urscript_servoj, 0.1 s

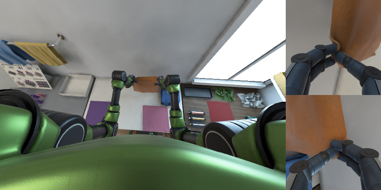R joints -7 -1 113 10 -100 0, 563 -117 1097, 74 25 -62, 64 0 77, 0, tips 0 -1 143, 12 3 144, -12 10 147. L joints -7 1 111 15 -103 5, 567 111 1096, 72 -26 -65, -69 -10 -72, 0, tips 0 9 144, 12 -2 146, -12 -2 146. Torso joints 834. Base. Head 3 66. Camera 93 3 1817, 41 2 -91, 5 -100 0
servoj([-0.1306, -0.0204, 1.9642, 0.1741, -1.7539, -0.0041]) # right
rq_move(255) # right
set_thumb([0.000, -0.001, 0.143]) # right
set_index([0.012, 0.003, 0.144]) # right
set_middle([-0.012, 0.010, 0.147]) # right
servoj([-0.1179, 0.0148, 1.9309, 0.2588, -1.7952, 0.0843]) # left
rq_move(255) # left
set_thumb([0.000, 0.009, 0.144]) # left
set_index([0.012, -0.002, 0.146]) # left
set_middle([-0.012, -0.002, 0.146]) # left
set_torso([0.834])
set_base([0.000, 0.000, 0.0000])
set_head([0.0489, 1.1505])

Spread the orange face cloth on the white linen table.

servoj([-0.1306, -0.0243, 1.9593, 0.1735, -1.7457, -0.0057]) # right
set_thumb([0.000, 0.020, 0.130]) # right
set_index([0.012, -0.011, 0.137]) # right
set_middle([-0.012, -0.010, 0.137]) # right
servoj([-0.1182, 0.0120, 1.9247, 0.2577, -1.7853, 0.0812]) # left
set_thumb([0.000, -0.014, 0.132]) # left
set_index([0.012, 0.016, 0.136]) # left
set_middle([-0.012, 0.015, 0.136]) # left
set_torso([0.842])
